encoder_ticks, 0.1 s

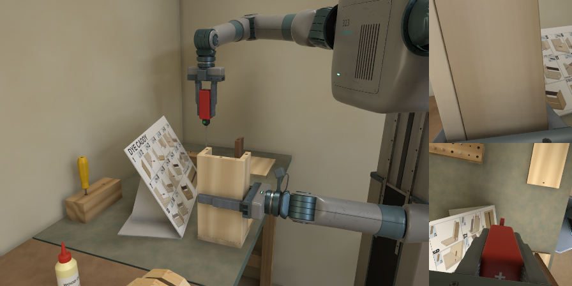R joints 106 78 -115 128 87 -81 172, 432 -424 288, 0 0 -100, -85 53 0, 42. L joints -16 1 -30 106 56 -2 117, 490 -76 135, 85 -53 0, -53 -85 0, 75. Torso joints 866. Base. Camera 644 739 538, -20 -93 -30, -98 20 0
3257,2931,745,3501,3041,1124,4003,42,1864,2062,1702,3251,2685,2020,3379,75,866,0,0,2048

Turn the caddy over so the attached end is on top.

3258,2932,746,3501,3042,1122,4002,31,1880,2075,1686,3243,2696,2027,3386,35,867,-2,-3,2056
